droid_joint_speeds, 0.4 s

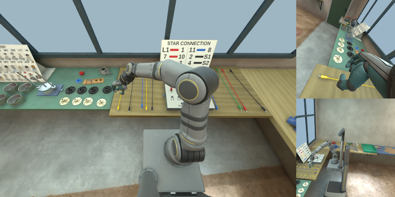R joints -2 23 39 102 26 35 -45, 378 349 151, -23 10 -97, 39 92 0, 13, tips 14 21 90, 14 58 92, 5 37 63. Torso joints 525. Base. Head 0 57. Camera 9 159 664, 54 0 -84, 0 -100 0

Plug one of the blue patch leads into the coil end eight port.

[0.12, 0.16, 0.03, -0.07, 0.04, 0.16, -0.17, 0.84, 0.000, 0.000, 0.000, 0.000, 0.000, 0.000, 0.000, 0.000, 0.000, 0.000, 0.000, 0.000, 0.000, 0.00, 0.00]
